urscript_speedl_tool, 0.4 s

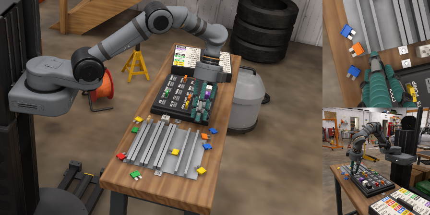R 234 873 1274, -9 92 -37, -95 -19 -23, 34. Base. Camera 927, 6 55 83, 99 -11 0

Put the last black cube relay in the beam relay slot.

speedl(in_tool([-0.025, -0.013, -0.035, 0.30, -0.52, 0.00]), a=5)
rq_move(194)
set_base([0.000, 0.000, 0.000])
